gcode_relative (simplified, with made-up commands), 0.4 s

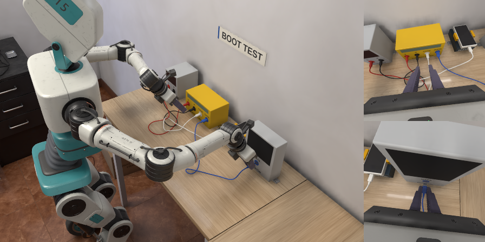R 618 -431 57, 47 6 -88, 12 -99 0, 15. L 505 -40 113, 58 7 -81, 13 -99 0, 30. Base. Camera -68 -1217 1109, 34 69 -63, 90 -44 0

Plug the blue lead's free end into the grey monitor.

T1 G91 G1 X5.0 Y-0.8 Z1.1 A0.0 B0.0 C0.5 S5.4
